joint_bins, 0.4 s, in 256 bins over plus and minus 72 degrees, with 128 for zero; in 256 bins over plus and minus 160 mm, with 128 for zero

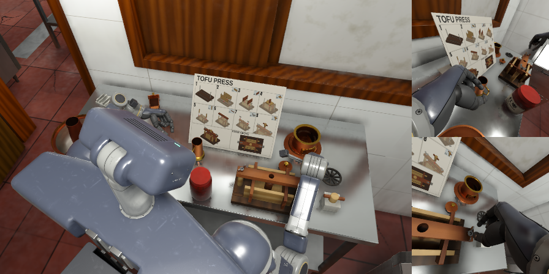R joints 37 38 -42 90 21 -81 10, 580 -254 203, 0 0 -100, 100 0 0, 6, tips 15 32 125, 16 62 126, 7 44 74, -10 40 66, -21 39 59. L joints 77 52 -71 69 106 -80 -20, 469 311 202, -23 -73 -65, -96 30 0, 5, tips 15 -32 125, 16 -61 125, 6 -44 74, -10 -40 66, -22 -39 60. Torso joints 771. Base. Camera -107 -258 1179, 51 34 -79, 53 -85 -2

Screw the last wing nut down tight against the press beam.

131 129 128 125 139 130 112 16 128 128 128 128 128 128 128 128 128 128 128 128 128 128 128 128 128 128 128 128 128 128 14 128 128 128 128 128 128 128 128 128 128 128 128 128 128 128 128 128 128 128
